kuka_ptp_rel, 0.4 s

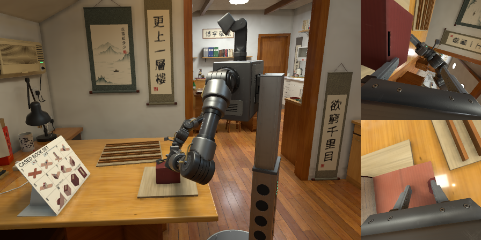R joints 39 19 -77 82 -31 -42 82, 513 -37 34, 39 33 -86, 49 -86 -11, 50. L joints -6 46 -38 116 -17 1 117, 367 131 175, 46 -84 -29, 14 -25 96, 109. Torso joints 857. Base. Camera -242 1252 706, 44 -86 -25, -89 -45 -2

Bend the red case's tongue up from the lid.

R: PTP_REL {A1 0.64, A2 3.19, A3 5.08, A4 1.98, A5 -6.18, A6 6.96, A7 4.00}
L: GRIP(109.7)
